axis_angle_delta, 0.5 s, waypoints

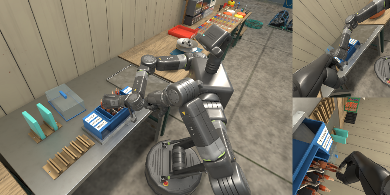R 534 92 1052, 43 -76 -49, 87 49 1, 4, tips 16 33 125, 16 60 126, 7 44 67, -10 42 60, -21 40 54. L 261 303 1235, 0 0 -100, -65 76 0, 9, tips 15 -30 124, 16 -65 126, 6 -43 74, -10 -40 66, -21 -40 59. Base. Camera 300 783 1753, 2 -73 -68, -99 -9 7

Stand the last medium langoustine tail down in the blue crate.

right position: 0.0 0.0 -4.2; rotation: 0.15 -0.64 0.75 0.1; gripper: 0.0; thumb: 0.1 0.6 -0.2; index: 0.1 -0.5 -0.2; middle: 0.0 0.0 0.0; ring: 0.0 0.0 0.0; little: 0.1 0.0 0.0
left position: 0.0 0.0 0.1; rotation: 0.62 -0.78 0.08 0.1; gripper: 0.9; thumb: 0.0 0.0 0.0; index: 0.1 0.0 0.0; middle: 0.0 0.0 0.0; ring: 0.0 -0.1 -0.1; little: 0.0 0.0 -0.1
base: 0.0 0.0 0.0
